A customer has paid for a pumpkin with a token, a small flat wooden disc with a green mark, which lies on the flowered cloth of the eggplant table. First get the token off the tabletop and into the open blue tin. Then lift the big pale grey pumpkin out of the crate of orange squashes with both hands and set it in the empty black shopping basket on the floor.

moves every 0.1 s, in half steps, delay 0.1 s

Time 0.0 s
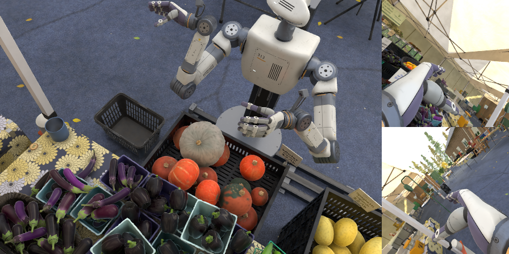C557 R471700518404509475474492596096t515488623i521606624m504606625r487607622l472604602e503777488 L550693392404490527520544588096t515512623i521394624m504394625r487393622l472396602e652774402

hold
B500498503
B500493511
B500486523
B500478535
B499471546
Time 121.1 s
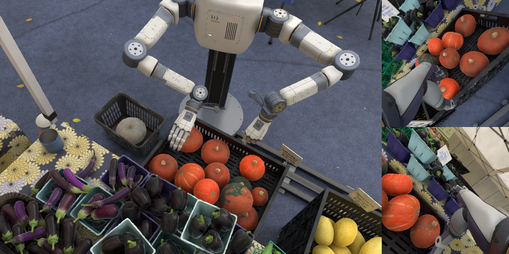C557 R502792422470588463475456414096t515464606i521629607m504631609r487631604l469625583e450731492 L581794430511598513567483572043t515494624i515415625m506456575r490460567l478461560e666720473

R493518503525482527500e512476489 L496512495501482498500t500491500i500508500m500500499r500500499l501500499
R493516503525482527500e512474489 L496514495500482500500t500497500i500501500m500501500l501500500
R495516504525482527500 L497514493500484500500m500501500
R494514501525482527500 L497512493502484501500m500500501
R494514501525482527500 L497512493500482500500
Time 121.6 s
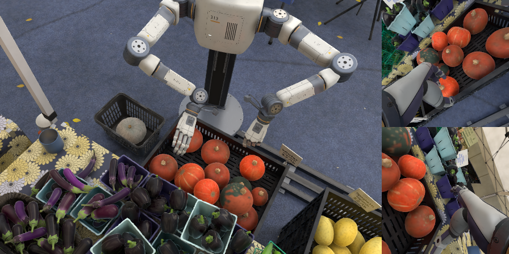C557 R500796423452585478501475403096t515464606i521629607m504631609r487631604l469625583e454724488 L580798429509598516554482582036t515488624i515418625m506457574r490460566l479461559e663722471

R494512501525480527500 L496514495500482500500m500499500
R493510503525480527500 L496514495499482502500
R493508503526478525500 L496512492501482503500
R496504502525478524500e516474491 L496512492501482503500
R497502501525478524500 L495512494499482502500
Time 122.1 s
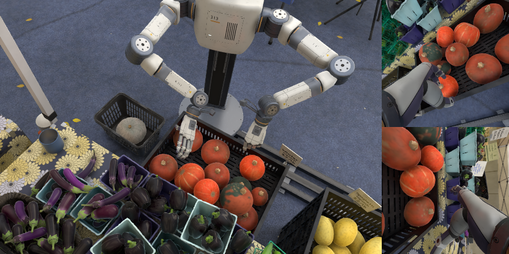C557 R498798423436576485522500402096t515464606i521629607m504631609r487631604l469625583e458719486 L579801427505598518541482590037t515489624i515418625m506456574r490460566l479461559e661724469

R496500499524478521500 L495512494498482503500
R496500499524476521500 L495512494498482503500
R496498499524476521500 L494510491498482503500
R497498501524474521500e500500500 L493512493498482503500
R497498501524474521500 L495512494498482503500
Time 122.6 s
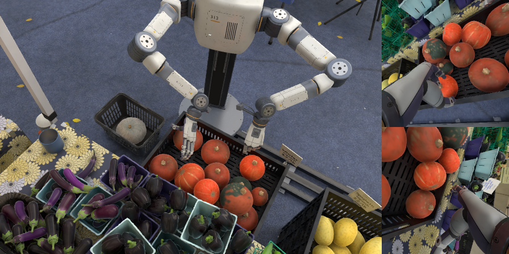C557 R496797423425565486539526412096t515464606i521629607m504631609r487631604l469625583e461715485 L577804425499599516526484595037t515489624i515418625m506456574r490460566l479461559e659727468

R497498501525474520500 L493512493498482503500
R498494496524472519500e507490497 L494510491497482505500e490504493
R501494496524472519500e496504502 L494512491497480505500
R501496496524470519500 L493510493497482505500
R499498497524470519500 L492510494497482505500
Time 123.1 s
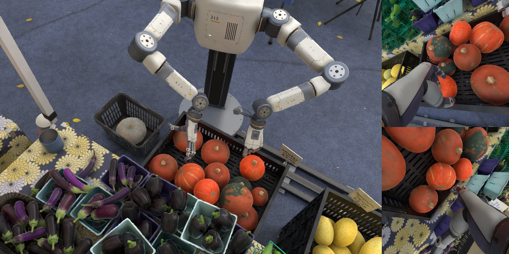C557 R496796423419555480552551431096t515464606i521629607m504631609r487631604l469625583e461715485 L575807423493599513511488599037t515489624i515418625m506456574r490460566l479461559e657730466

R501496496522470518500e501508498 L493508493495482507500
R502498494522470518500 L493510493495480507500
R502502494521468515500 L491510492495482507500
R503502492521466515500e497512501 L490510490495482507500
R503502492521468515500e497520501 L492508490494482508500
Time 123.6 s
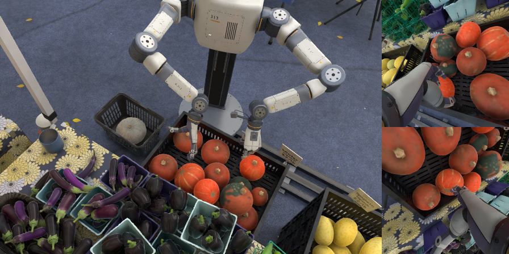C557 R496796421419549468558568456096t515464606i521629607m504631609r487631604l469625583e462715484 L573809421486599508497491600037t515489624i515418625m506456574r490460566l479461559e655732465

R505506493520468514500 L491508492494480508500
R507508493520466514500 L490508493496482509500
R507506490518466512500 L491508492495482511500
R507510490518466512500 L491508492493482510500
R507512490519464511500 L490508493493482510500
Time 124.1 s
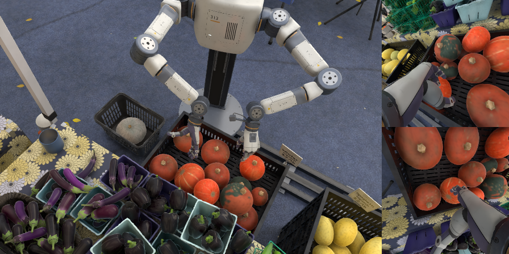C557 R498797418425546452557581489096t515464606i521629607m504631609r487631604l469625583e463717484 L570812419477597500480495598037t515489624i515418625m506456574r490460566l479461559e653737465

R508516491519464511500 L488504492493482510500
R510516490518464510500 L490506493495482511500
R512518489516462509500 L490506493494482513500
R514520487514462507500e503520499 L490506493494482513500
R514522487514462507500e502528501 L491504492494482513500e489512498
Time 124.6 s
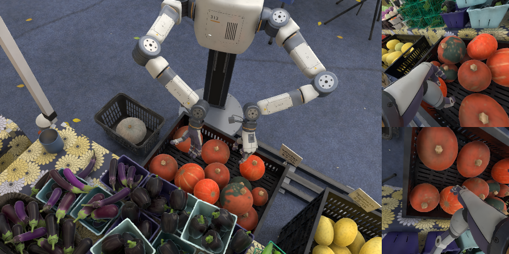C557 R501802415440549437548585519096t515464606i521629607m504631609r487631604l469625583e465719483 L567813416468594490465497594037t515489624i515418625m506456574r490460566l479461559e651742465

R515524489514462507500e506526499 L488504492494482513500
R515522489513460506500 L488504492493482514500
R518524488511460505500 L489504495493482514500
R518524488511460505500 L491502496493482514500
R518524488511460505500 L489502495493482514500
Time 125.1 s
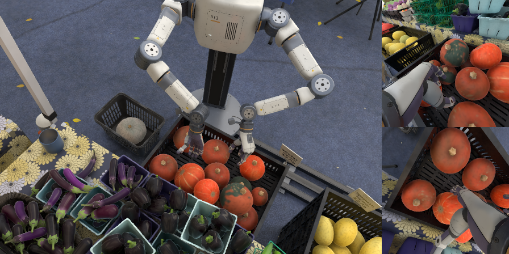C557 R506808411461554425533584543096t515464606i521629607m504631609r487631604l469625583e467724483 L564813414459589479451498587037t515489624i515418625m506456574r490460566l479461559e648746465

R516524487511460505500 L489504495491482516500
R516526487511462505500 L487502494491484516500
R515520489508468503500 L492502494494486513500
R511510495503482502500
hold
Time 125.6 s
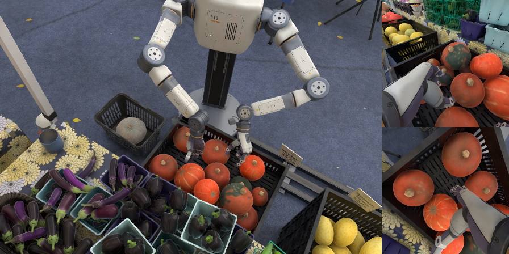C557 R510813408481558421516581556096t515464606i521629607m504631609r487631604l469625583e469728482 L562814413453583469441496580037t515489624i515418625m506456574r490460566l479461559e646750466

hold
hold
R501510496503494499500 L496506499498498503500
R502520489504486501500 L494512498497494505500
R504536483502486501500 L492526497497494505500
R500544478499488502500 L493536495497494505500e484518499
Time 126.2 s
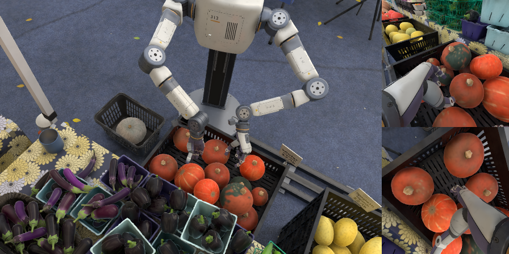C557 R511816407486560421511580558096t515464606i521629607m504631609r487631604l469625583e471731482 L561815412452581466439496579037t515489624i515418625m506456574r490460566l479461559e645753466

R499550477e528534498 L493544495
R498546479497498501500 L493540495
R498538482494500501500 L495536497
R499530487492500502500 L494528498
R500518490490500500500 L492516497
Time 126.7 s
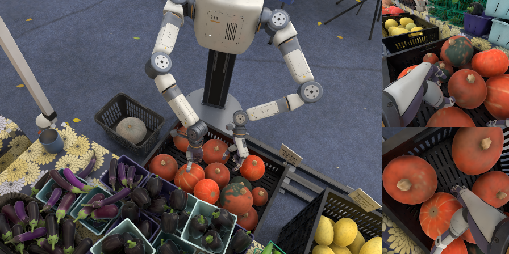C557 R511827402488557419509582556096t515464606i521629607m504631609r487631604l469625583e477739482 L559825411451580464437496578037t515489624i515418625m506456574r490460566l479461559e641757466

R499512494490500500500 L495510497
R498504496492500502500 L498506496
R499504497492500502500 L497506498
R499504497492500502500e494512505 L497506498
R499506497492500502500 L496506499
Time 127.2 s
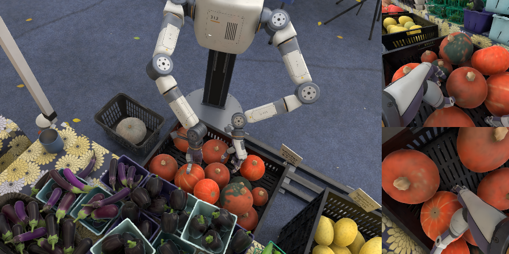C557 R511829400487550414508586550096t515464606i521629607m504631609r487631604l469625583e477741482 L558827410451580464437496578037t515489624i515418625m506456574r490460566l479461559e639758466

R499504497493500500500 L497506498
R499504497494500501500 L497506498
hold
R500502500497500501500
hold
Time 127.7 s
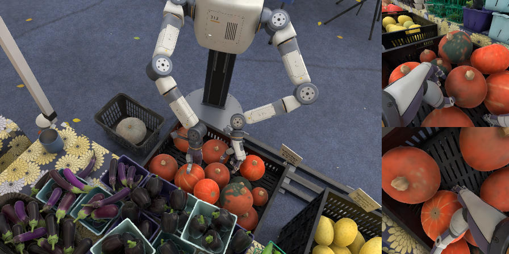C557 R511830399487546412507589546096t515464606i521629607m504631609r487631604l469625583e476742483 L557829410451580464437496578037t515489624i515418625m506456574r490460566l479461559e638759466

hold
hold
R499500497497500501500
R499502497494500501500
R499504497493500503500
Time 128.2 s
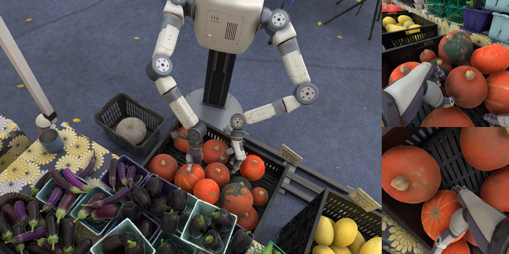C557 R511830399487544411507590543096t515464606i521630607m504631609r487631604l469625583e476742483 L557829410451580464437496578037t515489624i515418625m506456574r490460566l479461559e638759466

R501502498492500502500
R501502498492500502500
R499502497492498502500
R499502497
hold
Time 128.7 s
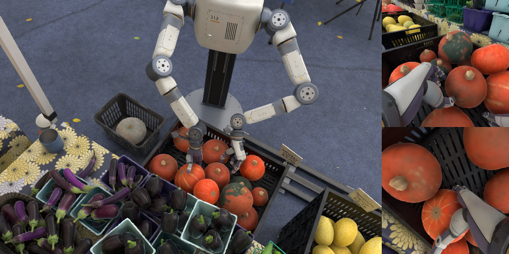C557 R511830398487538408505593537096t515464606i521630606m504631609r487631604l469625583e476743483 L557828410451580464437496578037t515489624i515418625m506456574r490460566l479461559e638759466

Ri500500501
hold
hold
Rt500508508i500494506m500494505r500490509l501496505
Rt500510509i500493506
Rt500508507i500497501m500499500r500494505l502495506
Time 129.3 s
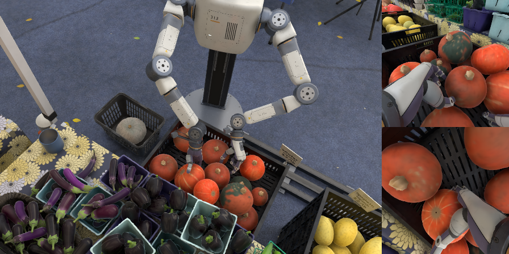C557 R511830398487538408505593537096t515465607i521630608m504630609r488629606l469625584e476743483 L557828410451580464437496578037t515489624i515418625m506456574r490460566l479461559e638759466

Rt500499499i500497501m500499499
Rt500502500i500495502m500498499r500499500l501498502
Rt500509504i500491505m500495502r500497502
Rt500511505i499490505r500497502
Rt501511505i499489506m500494503r500497501l500498502
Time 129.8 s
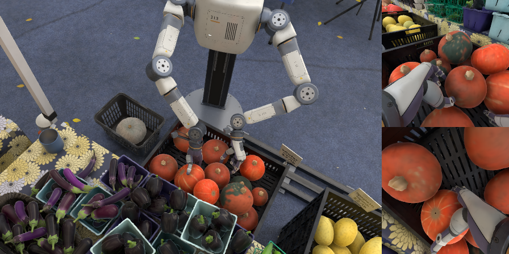C557 R511831399487538408505593538096t515476615i521626610m504627611r487623612l471619590e476743483 L557829410451580464437496578037t515489624i515418625m506456574r490460566l479461559e638759466

Rt500508504i499489506m500494503r500496502
hold
Rr500497501
Rt499506503i500488507m501493503r500497501l501499501
Rt499506503i500487507m501492504l501498502
Rt498507503i500487507m501492504r501498501
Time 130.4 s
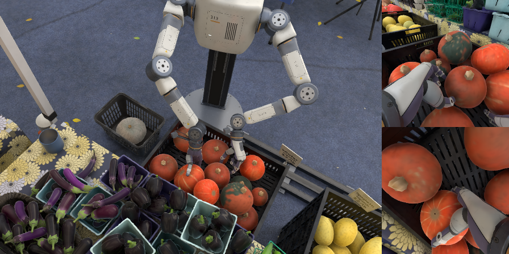C557 R511831399487538408505592538096t516481618i521624611m503625612r487621612l471617592e476744483 L557829410451580464437496578037t515489624i515418625m506456574r490460566l479461559e638759466

Ri499487507l500497502
Rt498510504i499486507m500492504r501498501
R499488497t498511504m500492503 L498500499
R499480497t498509504r500498501 L499498497
R499470497497502501500t499506502i499489505m500493502 L496498495
